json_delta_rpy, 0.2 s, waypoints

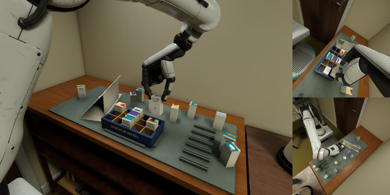R 572 -72 171, -11 -13 -98, -1 99 -13, 18, tips 21 39 176, 21 93 178, 10 64 90, -14 60 80, -31 59 72. Base. Camera 80 -277 436, 79 40 -46, 47 -88 5

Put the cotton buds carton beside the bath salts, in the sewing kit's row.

{"arm": {"position": {"x": 0.0, "y": -0.1, "z": -1.2}, "rotation": {"roll": -0.2, "pitch": 0.8, "yaw": 0.0}, "grip": 0.02, "thumb": {"thumb_x": 0.3, "thumb_y": 9.7, "thumb_z": -1.9}, "index": {"index_x": 1.3, "index_y": -9.5, "index_z": -2.1}, "middle": {"middle_x": 0.0, "middle_y": 0.1, "middle_z": 0.1}, "ring": {"ring_x": -0.3, "ring_y": 0.4, "ring_z": -0.4}, "little": {"little_x": 0.6, "little_y": -0.1, "little_z": 0.0}}, "base": {"forward": -0.1, "left": -0.4, "turn_left": 0.0}}
